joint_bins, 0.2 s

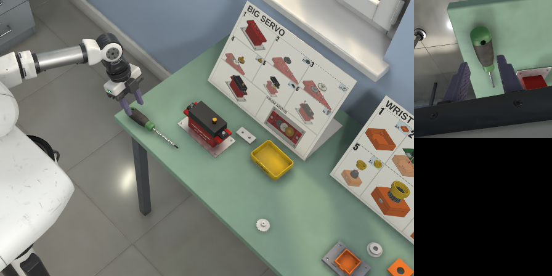R joints -80 85 96 106 79 76 -116, 679 147 68, 2 -33 -94, 100 5 1, 42. Torso joints 585. Camera 7 -647 1494, 43 33 -84, 66 -75 5

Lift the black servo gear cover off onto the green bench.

141 137 124 131 128 130 114 157 128
